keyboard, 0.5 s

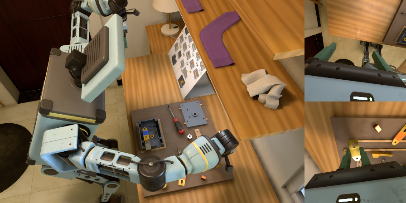R 210 1062 507, -6 99 13, -91 0 -41, 27. L -208 828 1111, 0 100 0, 13 0 -99, 110. Base. Camera 1152, -6 78 63, 100 7 0

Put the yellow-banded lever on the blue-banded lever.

R> a98 w53 k2 e4 l1 x5
